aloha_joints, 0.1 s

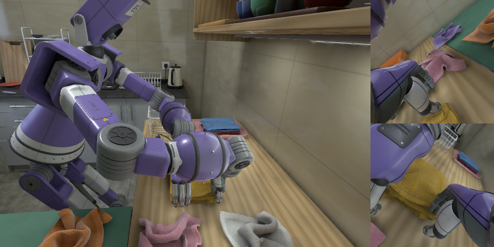R joints 85 55 -67 75 104 -74 -77, 511 -289 45, 0 -11 -99, 3 99 -11, 35, tips 15 22 124, 21 72 125, 4 72 125, -12 72 121. L joints 87 -11 -86 71 70 -47 -15, 380 -299 44, -1 -11 -99, 3 99 -11, 35, tips 15 -22 124, 21 -72 125, 4 -72 126, -13 -72 121. Torso joints 427. Base. Camera 333 -838 528, 11 92 -38, 99 -10 4
[1.526, -0.187, -1.507, 1.242, 1.227, -0.818, -0.255, 0.36, 0.015, -0.022, 0.124, 0.021, -0.072, 0.125, 0.004, -0.072, 0.126, -0.013, -0.072, 0.121, 1.486, 0.956, -1.167, 1.309, 1.816, -1.291, -1.344, 0.36, 0.015, 0.022, 0.124, 0.021, 0.072, 0.125, 0.004, 0.072, 0.125, -0.012, 0.072, 0.121, 0.427, 0.000, 0.000, 0.000]

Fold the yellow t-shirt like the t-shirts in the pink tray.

[1.547, -0.220, -1.492, 1.223, 1.230, -0.837, -0.241, 0.36, 0.015, -0.022, 0.124, 0.021, -0.072, 0.125, 0.004, -0.072, 0.126, -0.013, -0.072, 0.121, 1.503, 0.977, -1.150, 1.302, 1.828, -1.330, -1.357, 0.36, 0.015, 0.022, 0.125, 0.021, 0.072, 0.125, 0.004, 0.072, 0.126, -0.012, 0.072, 0.121, 0.427, 0.000, 0.000, 0.000]
